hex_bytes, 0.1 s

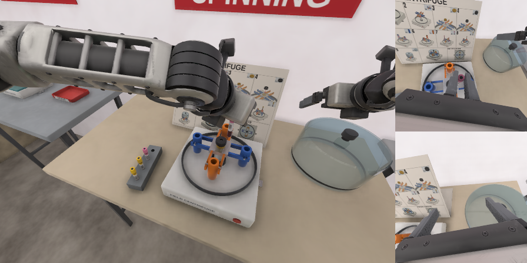R 361 254 369, 13 70 70, 98 0 -18, 110. L 86 230 304, 43 71 56, 79 0 -61, 15. Base. Head -1 44. Camera 491, 0 69 72, 100 0 0

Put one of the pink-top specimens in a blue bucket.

8008008008008008000008018A58627DD7F381BE33800800800800800
